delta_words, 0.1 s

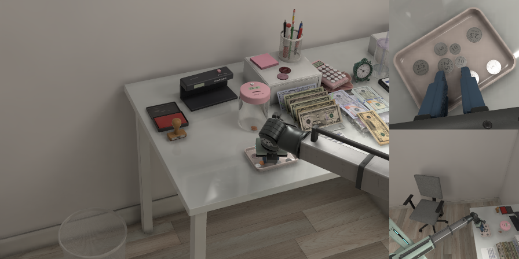R 255 1329 1570, 8 86 50, 100 -6 -5, 22. Camera 1353, 1 61 79, 100 -1 0

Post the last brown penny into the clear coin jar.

R right 2 up 1 near 1 tipnear 1 cw 1 close 1
